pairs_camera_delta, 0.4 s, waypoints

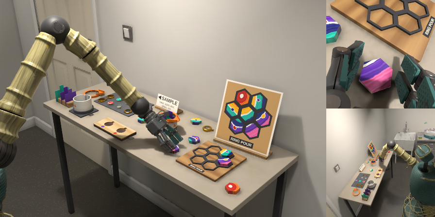R 49 158 1684, 67 74 1, -43 40 -81, 62. Base. Camera 910, -2 -90 -43

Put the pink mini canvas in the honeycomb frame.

position x=+1 y=-4 z=-2 grip=-18 | base forward=+0 left=+0 turn_left=+0.0
